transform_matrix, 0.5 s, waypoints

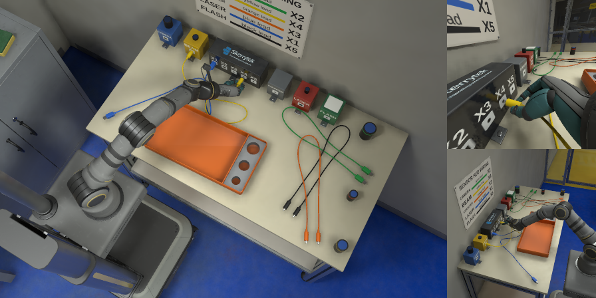R 674 -196 44, 76 1 -65, 2 -100 0, 3, tips 14 29 105, 13 51 105, 6 37 52. Base. Camera -44 -604 1619, 28 20 -94, 50 -87 -3
matrix: 0.646 0.017 0.764 0.674 0.013 -1.000 0.011 -0.196 0.764 0.003 -0.646 0.044; gripper: 0.003; thumb: 0.014 0.029 0.105; index: 0.013 0.051 0.105; middle: 0.006 0.037 0.052
base: 0.000 0.000 0.000

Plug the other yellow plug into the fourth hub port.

matrix: 0.645 0.017 0.764 0.681 0.014 -1.000 0.011 -0.194 0.764 0.003 -0.645 0.043; gripper: 0.000; thumb: 0.015 0.043 0.099; index: 0.015 0.038 0.100
